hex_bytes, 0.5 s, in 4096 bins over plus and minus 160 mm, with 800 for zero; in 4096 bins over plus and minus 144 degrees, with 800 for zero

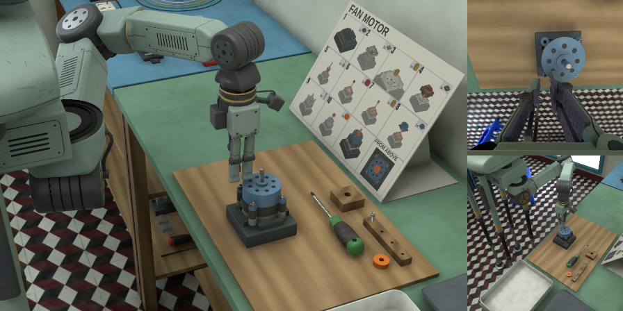R 8 729 1058, 1 100 0, 35 -1 -94, 17. Base. Camera 864, 0 55 83, 100 0 0

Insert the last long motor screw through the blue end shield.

9F88EB4F18017FC7F9D12800800800
